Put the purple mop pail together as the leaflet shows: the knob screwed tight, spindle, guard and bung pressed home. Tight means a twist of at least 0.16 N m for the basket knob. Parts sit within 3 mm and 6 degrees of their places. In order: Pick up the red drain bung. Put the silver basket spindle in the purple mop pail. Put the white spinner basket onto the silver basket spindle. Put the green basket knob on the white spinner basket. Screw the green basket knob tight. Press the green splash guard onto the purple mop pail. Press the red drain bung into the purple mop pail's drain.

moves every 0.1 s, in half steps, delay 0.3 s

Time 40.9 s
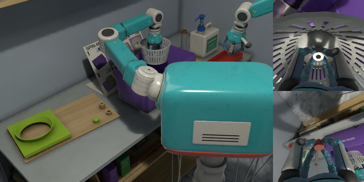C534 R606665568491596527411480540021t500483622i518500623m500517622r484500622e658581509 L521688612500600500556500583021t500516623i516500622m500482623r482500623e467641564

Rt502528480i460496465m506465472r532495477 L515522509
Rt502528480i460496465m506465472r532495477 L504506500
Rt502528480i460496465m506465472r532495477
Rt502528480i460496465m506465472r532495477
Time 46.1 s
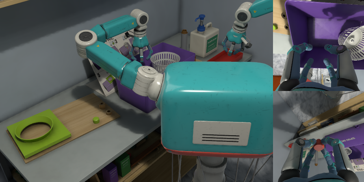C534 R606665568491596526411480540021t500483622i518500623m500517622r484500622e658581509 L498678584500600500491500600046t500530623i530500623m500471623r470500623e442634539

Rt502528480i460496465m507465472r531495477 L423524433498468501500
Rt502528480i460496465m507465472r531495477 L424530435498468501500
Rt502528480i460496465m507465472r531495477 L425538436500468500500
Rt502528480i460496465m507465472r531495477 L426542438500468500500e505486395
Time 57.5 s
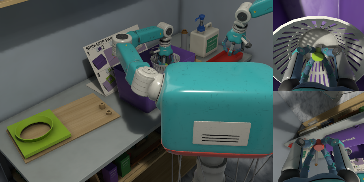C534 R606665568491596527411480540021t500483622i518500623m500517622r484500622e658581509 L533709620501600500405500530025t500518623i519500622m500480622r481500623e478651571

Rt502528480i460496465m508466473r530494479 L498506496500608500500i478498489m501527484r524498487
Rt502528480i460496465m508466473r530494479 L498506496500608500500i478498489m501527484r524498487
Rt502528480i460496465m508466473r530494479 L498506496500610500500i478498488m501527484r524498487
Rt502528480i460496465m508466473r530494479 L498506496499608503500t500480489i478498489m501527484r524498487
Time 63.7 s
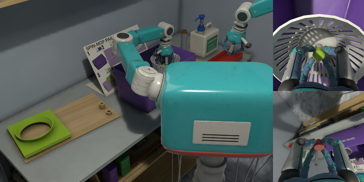C534 R606665568491596526411480540021t500483622i518500623m500517622r483500622e658581509 L533709620500600500400500493031t500523623i522500623m500478623r478500623e479650571

Rt502528480i460495466m509466474r530494480 L500500500502604499500t500476485i467500477m500532477r535500477
Rt502528480i460495466m509466474r530494480 L500498500500610500500t500479488i471500481m500528482r529500482
Rt502528480i460495466m509466474r530494480 L500498500500610500500t500483491i475500485m500524486r524500486
Rt502528480i460495466m509466474r530494480 L500498500500608500500t500482490i474500484m500525485r526500484
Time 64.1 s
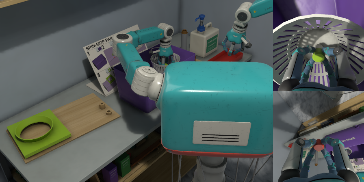C534 R606665568491596527411480540021t500483622i518500623m500517622r483500622e658581509 L533710619500600500405500532026t500520623i519500623m500481622r480500623e479651571

Rt502528480i460495466m509466474r530494480 L500498500501610502500
Rt502528480i460495466m509466474r530494480 L502498499501610502500t500480488i471500481m500528482r529500481
Rt502528480i460495466m509466474r530494480 L502496499500610500500t500477486i468500477m500531478r532500478
Rt502528480i460495466m509466474r530494480 L502496499500608500500i467500477m500532478
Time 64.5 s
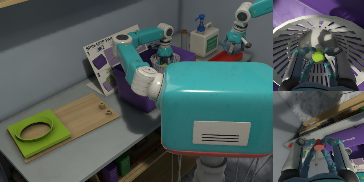C534 R606665568491596527411480540021t500483622i518500623m500517622r483500622e658581509 L533710619500600500468500595025t500520622i519500622m500481622r481500622e479652571

Rt502528480i460495466m509466474r530494480 L502496499502608499500r533500477
Rt502528480i460495466m509466474r530494480 L502496499502610499500
Rt502528480i460495466m509466474r530494480 L502496499500610500500
Rt502528480i460495466m509466474r530494480 L501496497500610500500
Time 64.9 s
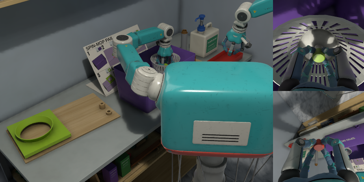C534 R606665568491596526411480540021t500483622i518500623m500517622r483500622e658581509 L533710619499600500547500588025t500519622i519500622m500482622r481500622e479652571

Rt502528480i460495466m509466474r530494480 L501496497500610500500
Rt502528480i460495466m509466474r530494480 L499496498500608500500t500480489i472500482m501527483r528500482
Rt502528480i460495466m509466474r530494480 L499496498500608500500t500484491i476500486m501523487r524500486
Rt502528480i460495466m509466474r530494480 L499496498501610502500m501523487
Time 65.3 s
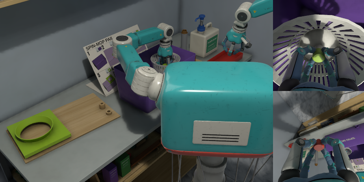C534 R606665569491596526411480540021t500483622i518500623m500517622r483500622e658581509 L533710620500600500596500526025t500519622i519500622m500482622r481500622e479653571

Rt502528480i460495466m509466474r530494480 L499496498501610502500t500483491m501523487
Rt502528480i460495466m509466474r530494480 L501496497500610500500i475500485m501524486r525500485
Rt502528480i460495466m509466474r530494480 L498496496500608500500
Rt502528480i460495466m509466474r530494480 L498496496500608500500
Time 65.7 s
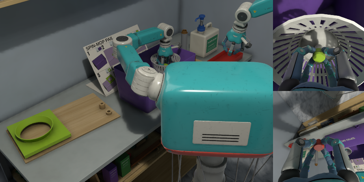C534 R606665569491596526411480540021t500483622i518500623m500517622r483500622e658581509 L533710620500600500586500448025t500520622i519500622m500482622r481500622e479653571

Rt502528480i460495466m509466474r530494480 L499496498500610500500t500480489i472500482m501527484r528500483
Rt502528480i460495466m509466474r530494480 L499496498500610500500t500479488i471500481m501528482r530500481
Rt502528480i460495466m509466474r530494480 L499496498502610499500t500482491i475500485m501524486r525500485
Rt502528480i460495466m509466474r530494480 L499496498502608499500t500482490i474500484m501525485r526500484
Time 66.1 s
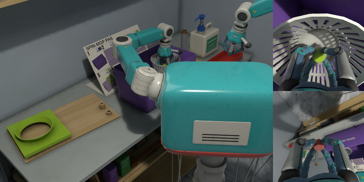C534 R606665569491596526411480540021t500483622i518500623m500517622r483500622e658581509 L533710620500600500521500402025t500520622i519500622m500482622r481500622e479654571

Rt502528480i460495466m509466474r530494480 L499496498501576502500i475500485m501524486r525500485
Rt502528480i460495466m509466474r530494480 L499496498501532502500m501524486
Rt502528480i460495466m509466474r530494480 Lm501524486
Rt502528480i460495466m509466474r530494480 Lm501524486r526500485
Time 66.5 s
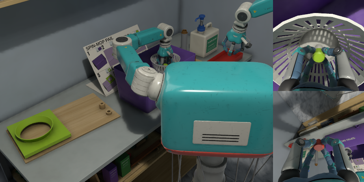C534 R606665568491596526411480540021t500483622i518500623m500517622r483500622e658581509 L533710619501600500452500412025t500520622i519500622m500481622r481500622e479654571

Rt502528480i460495465m509466474r530494479 L499496498500500500500t500484492i477500487m501522488r524500487
Rt502528480i460495465m509466474r530494479 Lt500492497i489500495m501511496r511500495
Rt502528480i460495466m509466474r530494480 Lt500501500i500500501m500499500r499500500
Rt502528480i460495466m509466474r530494480 L499494498t500502500i501500500m500499500r499500500
Rt502528480i460495466m509466474r530494480 L498488496t500503500i502500500m500498500r498500500
Rt502528480i460495466m509466474r530494480 L498488496500468500500t500503499i503500499m500497499r497500499e497490499
Rt502528480i460495466m509466474r530494480e497500497 L499492498500422500500t500505500i507500500m500494500r493500500e497488499
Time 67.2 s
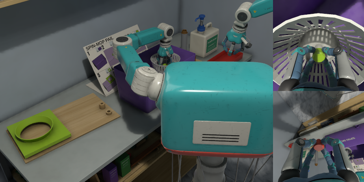C534 R606665568491596526411480540021t500483622i518500623m500517622r483500622e658581509 L533710619500600500440500420028t500521623i520500623m500480623r479500623e479654571

Rt502528480i460495466m509466474r530494480 L499496498499396498500m500493500
Rt502528480i460495466m509466474r530494480 L499496498501390497500t500503501
Rt502528480i460495466m509466474r530494480 L499498498500388500500t500502501
Rt502528480i460495466m509466474r530494480 L499498498500388500500m500499500
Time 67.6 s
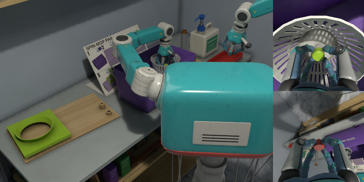C534 R606665568491596526411480540021t500483622i518500623m500517622r483500622e658581509 L533709619500600500473500404037t500526622i525500623m500475623r475500623e479653571

Rt502528480i460495466m509466474r530494480 L501498497500388500500
Rt502528480i460495466m509466474r530494480 L499498498500388500500
Rt502528480i460495465m509466474r530494479 L499496498500388500500
Rt502528480i460495465m509466474r530494479 L501496497499388498500
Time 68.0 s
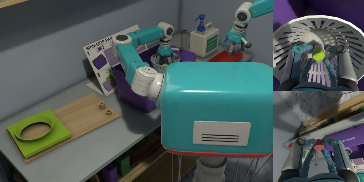C534 R606665568491596526411480540021t500483622i518500623m500517622r483500622e658581509 L533709619500600500544500410044t500528623i528500623m500471623r472500623e478652571

Rt502528480i460495466m509466474r530494480 L501496497499388498500
Rt502528480i460495466m509466474r530494480 L499496498500390500500
Rt502528480i460495466m509466474r530494480 L500498500500388500500
Rt502528480i460495466m509466474r530494480 L500498500500388500500
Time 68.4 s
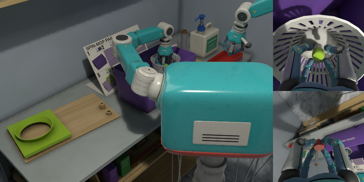C534 R606665568491596526411480540021t500483622i518500622m500517622r483500622e658581509 L533709619500600500596500473044t500528623i528500623m500471623r472500623e478652571

Rt502528480i460495466m509466474r530494480 L499498498500388500500
Rt502528480i460495466m509466474r530494480 L501496497500388500500
Rt502528480i460495466m509466474r530494480 L501496497500388500500
Rt502528480i460495466m509466474r530494480 L501496497500388500500
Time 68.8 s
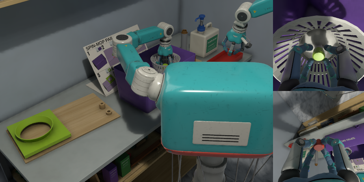C534 R606665568491596526411480540021t500483622i518500623m500517622r483500622e658581509 L533709619500600500585500553044t500528623i528500623m500471623r472500623e479652571

Rt502528480i460495466m509466474r530494480 L499498498500388500500
Rt502528480i460495465m509466474r530494479 L499498498500388500500e503490501
Rt502528480i460495465m509466474r530494479 L499498498500388500500
Rt502528480i460495466m509466474r530494480 L500496500502388499500
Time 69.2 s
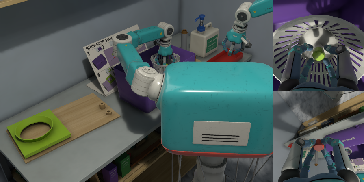C534 R606665568491596526411480540021t500483622i518500623m500517622r483500622e658581509 L533709619500600500507500600044t500528623i528500623m500471623r472500623e479651571

Rt502528480i460495466m509466474r530494480 L499496498500388500500
Rt502528480i460495466m509466474r530494480 L499496498500388500500t500498500i498500500m500501500r501500500
Rt502528480i460495466m509466474r530494480 L501498497500388500500t500495500i495500500m500509500r510500500
Rt502528480i460495466m509466474r530494480 L501498497499390498500t500495500i495500500m500511500
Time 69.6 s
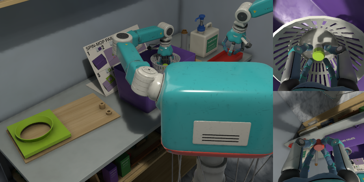C534 R606665568491596527411480540021t500483622i518500623m500517622r483500622e658581509 L533709619500600500439500579044t500528623i528500623m500471623r472500623e479650571

Rt502528480i460495466m509466474r530494480 L500496500499422498500t500495500i494500500m500504500r505500500
Rt502528480i460495466m509466475r530494480 L498496501500466500500t500495500i494500500m500505500r500500499
Rt502528480i460495466m509466475r530494480 L499502498501504502500i496500499m500501499r502500499
Rt502528479i460495465m509466474r530494479 L501506497500528500500t500491496i487500494m500514494r515500494
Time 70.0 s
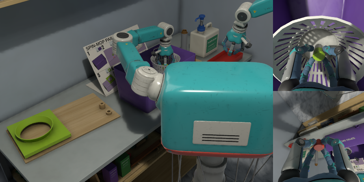C534 R606665568491596526411480540021t500483622i518500623m500517622r483500622e658581509 L533709619500600500400500500032t500524623i524500623m500478623r478500624e479649571

Rt502528479i460495465m509466474r530494479 L499506498500556500500t500485491i478500487m500524487r525500487
Rt502528481i460495466m509466474r530494480 L499504498500586500500t500480488i473500483m500529482r530500482
Rt502527481i460495466m509466474r530494480 L499502498500606500500t500480488i472500482m500530481r531500481
Rt502527481i460495466m509466474r530494480 L499502498500610500500t500476485i467500477m500535475r535500475
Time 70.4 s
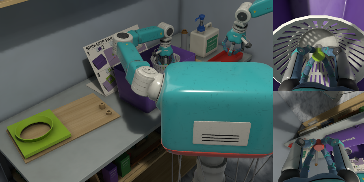C534 R606665568491596527411480540021t500483622i518500623m500517622r483500622e658581509 L533709619500600500400500503027t500520623i520500623m500480623r479500623e479649571

Rt502528481i460495466m509466474r530494480 L499502498500610500500t500475483i465500474m500537472r537500472
Rt502528481i460495466m509466474r530494480 L499500498501610502500
Rt502528481i460495466m509466474r530494480 L499500498501612502500
Rt502528481i460495466m509466474r530494480 L499500498500610500500t500475483r537500471
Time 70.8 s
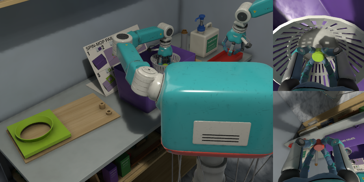C534 R606665568491596527411480540021t500483622i518500623m500517622r483500622e658581509 L533710619500600500433500574024t500519622i519500622m500481622r481500622e479650571

Rt502528481i460495466m509466474r530494480 L499500498500610500500
Rt502528480i460495465m509466474r530494479 L499500498501610502500
Rt502528480i460495465m509466474r530494479 L499500498501610502500
Rt502528481i460495466m509466474r530494480 L499500498500610500500
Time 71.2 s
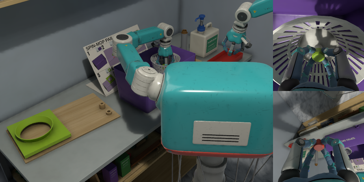C534 R606665568491596526411480540021t500483622i518500623m500517622r483500622e658581509 L533710619500600500508500600024t500519622i519500621m500481622r481500622e479651571

Rt502528481i460495466m509466474r530494480 L499500498500610500500
Rt502528481i460495466m509466474r530494480 L499500498500610500500
Rt502528480i460495465m509466474r530494479 L499500498500610500500
Rt502528480i460495465m509466474r530494479 L499500498500610500500
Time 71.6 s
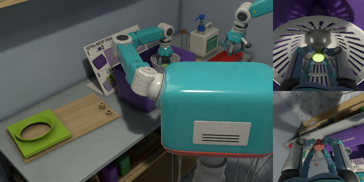C534 R606665568491596527411480540021t500483622i518500623m500517622r483500622e658581509 L533710619500600500578500563024t500519622i519500622m500481622r481500622e479652571

Rt502528481i460495466m509466474r530494480 L499500498500610500500
Rt502528481i460495466m509466474r530494480 L499500498502610499500
Rt502528481i460495466m509466474r530494480 L499500498502610499500
Rt502528480i460495465m509466474r530494479 L499500498500610500500
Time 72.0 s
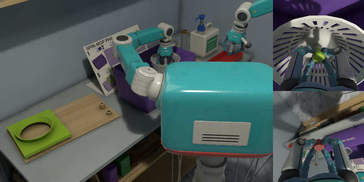C534 R606665568491596527411480540021t500483622i518500622m500517622r483500622e658581509 L533710619500600500600500497024t500519622i519500622m500481622r481500622e479653571

Rt502528480i460495465m509466474r530494479 L499500498501610502500
Rt502528481i460495466m509466474r529494480 L499500498500612500500
Rt502528481i460495466m509466474r529494480 L499500498500610500500e500494500
Rt502528481i460495466m509466474r530494480 L499500498500610500500
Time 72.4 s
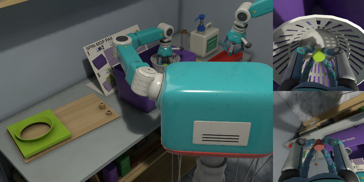C534 R606665568491596527411480540021t500483622i518500622m500517622r483500622e658581509 L533710619500600500558500419024t500519622i519500622m500481622r481500622e479653571

Rt502528481i460495466m509466475r530494480 L499500498500610500500
Rt502528481i460495466m509466475r530494480 L499500498500608500500t500477486i468500478m501535475r535500474
Rt502528481i460495466m509466474r529494480 L499500498500576500500t500475484i465500475m501537472r537500471
Rt502528481i460495466m509466474r529494480 L499500498500534500500i465500474m501537471r537500470
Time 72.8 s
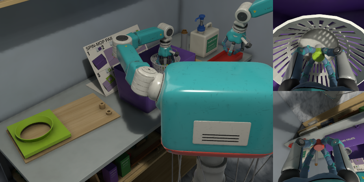C534 R606665568491596527411480540021t500483622i518500623m500517622r483500622e658581509 L533710619500600500480500402024t500519621i519500622m500481622r481500622e479653571

Rt502528480i460495465m509466474r530494479 Lm501537471
Rt502528480i460495465m509466474r530494479 Lm501537471
Rt502528481i460495466m509466474r529494480 Lt500477485i468500477m501535475r535500474
Rt502527481i460495466m509466474r529494480 L499498498t500489494i484500492m500518491r518500491
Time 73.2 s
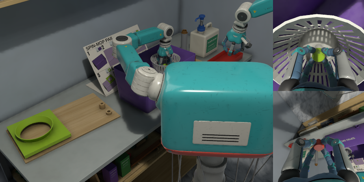C534 R606665568491596526411480540021t500483622i518500623m500517622r483500622e658581509 L533710619500600500439500420024t500519622i519500622m500481622r481500622e478653571

Rt502528481i460495466m509466474r529494480 L499498498500500500500t500501500i500500501m500500501r500500501
Rt502528480i460495465m509466474r529494479 L499496498t500502500i501500500m500499500r499500500
Rt502528480i460495465m509466474r529494479 L499494498t500502500i502500500m500498500r498500500
Rt502528481i460495466m509466474r529494480 L499494498500466500500t500503500i503500499m500497499r497500499
Rt502527481i460495466m509466474r529494480 L499494498500420500500t500505500i506500500m500494500r494500500
Rt502527481i460495466m509466474r529494480 L499494498500396500500t500506501i506500501m500493501r494500501
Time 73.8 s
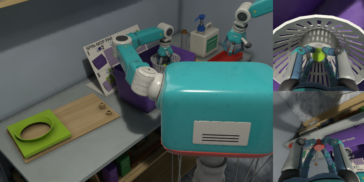C534 R606665568491596527411480540021t500483622i518500622m500517622r483500622e658581509 L533710619500600500439501421029t500521622i521500622m500479623r479500623e478653571

Rt502528481i460495466m509466474r529494480 L501496497500390500500t500504501m500495501r495500501
Rt502528480i460495465m509466474r529494480 L501498497500388500500i503500501
Rt502528481i460495466m509466474r529494480 L499498498499388498500t500501500
Rt502527481i460495466m509466474r529494480 L500496500499388498500t500501500
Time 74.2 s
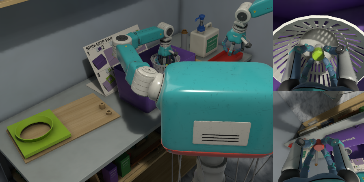C534 R606665568491596527411480540021t500483622i518500623m500517622r483500622e658581509 L533709619500600500493500400041t500527622i526500623m500473623r473500623e478652571

Rt502527481i460495466m509466474r529494480 L500496500500388500500
Rt502528481i460495466m509466474r529494480 L501498497500388500500
Rt502528480i460495465m509466474r529494480 L499498498500388500500
Rt502528481i460495466m509466474r529494480 L499496498500388500500
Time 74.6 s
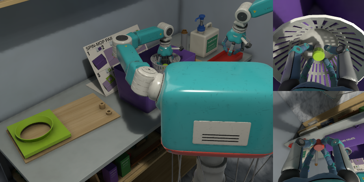C534 R606665568491596527411480540021t500483622i518500623m500517622r483500622e658581509 L533709619500600500569500428043t500528623i528500623m500472623r472500623e479652571

Rt502527481i460495466m509466474r529494480 L499496498500388500500
Rt502527481i460495466m509466474r529494480 L501498497500388500500
Rt502528480i460495465m509466474r529494480 L499498498500388500500
Rt502528480i460495465m509466474r529494480 L499496498502388499500
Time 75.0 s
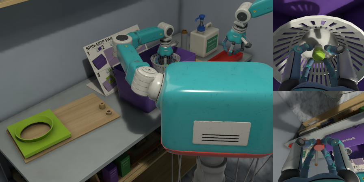C534 R606665568491596526411480540021t500483622i518500623m500517622r483500622e658581509 L533709619500600500600500503044t500528623i528500623m500472623r472500623e479652571

Rt502528481i460495466m509466474r529494480 L499496498502388499500e497492499
Rt502527481i460495466m509466474r529494480 L502496499499390498500
Rt502527481i460495466m509466474r529494480 L502496499499388498500
Rt502528480i460495465m509466474r529494480 L499498498500388500500
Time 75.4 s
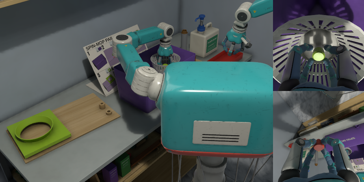C534 R606665568491596526411480540021t500483622i518500622m500517622r483500622e658581509 L533709619500600500572500569044t500528623i528500623m500472623r472500623e479652571

Rt502528480i460495465m509466474r529494480 L499498498500388500500
Rt502528481i460495466m509466474r529494480 L499498498500388500500
Rt502527481i460495466m509466474r529494480 L499496498500388500500
Rt502527481i460495466m509466474r529494480 L501496497500388500500
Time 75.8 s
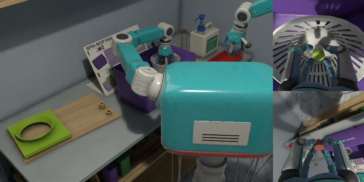C534 R606665568491596526411480540021t500483622i518500622m500517622r483500622e658581509 L533709619500600500487500599044t500528623i528500623m500472623r472500623e479651571

Rt502528480i460495465m509466474r529494480 L501498497499390498500t500499500i498500500m500502500r501500500
Rt502528480i460495465m509466474r529494480 L499498498499390498500t500491500i495500500m500510500r510500500
Rt502528481i460495466m509466474r529494480 L499498498500390500500t500490500i495500500m500505500e503488501
Rt502527481i460495466m509466474r529494480 L500496500500420500500t500496500i495500500m500505500r505500500
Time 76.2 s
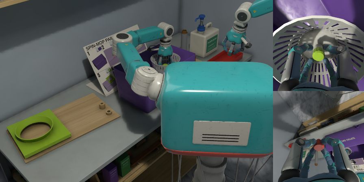C534 R606665568491596526411480540021t500483622i518500623m500517622r483500622e658581509 L533709619500600500424500565044t500528623i528500623m500472623r472500623e479650571

Rt502527481i460495466m509466474r529494480 L502496499500466500500t500496500i495500500m500505500
Rt502528480i460495465m509466474r529494480 L499500498500504500500t500501500i495500500m500504500
Rt502528480i460495465m509466474r529494480 L499506498500526500500t500493497i490500496m500510496r512500495
Rt502528481i460495466m509466474r529494480 L499506498500556500500t500485493i481500490m500519490r523500489
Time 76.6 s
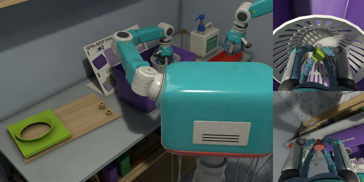C534 R606665568491596526411480540021t500483622i518500623m500517622r483500622e658581509 L533709619500600500400500497031t500521623i524500623m500478623r479500624e479648571

Rt502527481i460495466m509466474r529494480 L499504498500588500500t500480489i474500484m500527483r529500483
Rt502527481i460495466m509466474r529494480 L499502498500606500500t500479488i473500483m500528482r529500482
Rt502528480i460495465m509466474r529494480 L499502498501610502500t500478487i471500481m500529480r531500480
Rt502528480i460495465m509466474r529494480 L499502498501610502500
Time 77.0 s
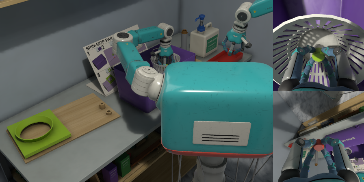C534 R606665568491596527411480540021t500483622i518500623m500517622r483500622e658581509 L533710619500600500403500523026t500520623i520500622m500481623r481500623e479649571

Rt502528481i460495466m509466474r529494480 L499502498500610500500t500478487i471500481m500530480r531500479
Rt502527481i460495466m509466474r529494480 L499502498500612500500r532500479
Rt502527481i460495466m509466474r529494480 L499502498501610502500
Rt502528480i460495465m509466474r529494480 L499502498501610502500t500477486i470500480
